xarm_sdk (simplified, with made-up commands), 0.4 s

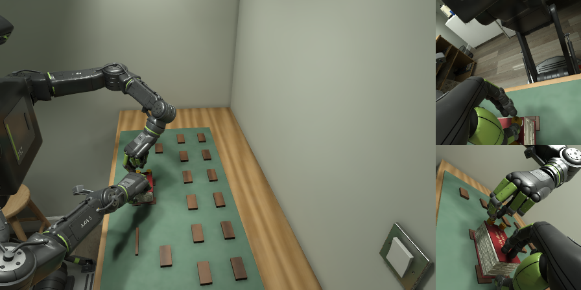R 412 -64 883, 23 40 -89, 43 77 46, 34, tips 15 22 124, 24 71 125, 6 72 126, -10 40 66, -21 39 59. L 411 44 912, 0 0 -100, 89 46 0, 13, tips 16 -32 123, 23 -56 122, 7 -64 125, -10 -43 56, -22 -42 51. Base. Camera 482 -881 1587, 19 82 -53, 98 -19 6
right.set_servo_cartesian([412.0, -64.2, 883.1, 152.4, 0.1, 150.6])
right.set_gripper_position(300)
right.move_thumb(14.7, 22.5, 124.1)
right.move_index(24.0, 71.1, 125.3)
right.move_middle(6.4, 71.7, 125.9)
right.move_ring(-9.8, 40.4, 66.0)
right.move_little(-21.4, 39.3, 59.3)
left.set_servo_cartesian([410.6, 43.9, 912.1, -179.9, -0.1, 117.3])
left.set_gripper_position(115)
left.move_thumb(15.9, -31.9, 122.6)
left.move_index(22.6, -55.8, 122.5)
left.move_middle(6.9, -64.0, 124.8)
left.move_ring(-9.7, -43.2, 55.7)
left.move_little(-21.9, -41.7, 51.2)
base.move(0.0, 0.0, 0.0)

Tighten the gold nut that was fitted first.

right.set_servo_cartesian([412.4, -64.7, 878.3, 153.2, -0.2, 150.4])
right.move_thumb(14.9, 22.3, 124.1)
right.move_middle(5.4, 71.6, 125.9)
right.move_ring(-9.8, 40.4, 66.1)
right.move_little(-21.4, 39.5, 59.3)
left.set_servo_cartesian([415.3, 43.5, 923.7, -180.0, -0.2, 137.3])
left.set_gripper_position(182)
left.move_thumb(14.9, -28.7, 124.1)
left.move_index(23.8, -64.4, 124.7)
left.move_middle(6.9, -65.0, 124.8)
left.move_ring(-9.7, -40.9, 60.2)
left.move_little(-21.9, -40.7, 55.2)
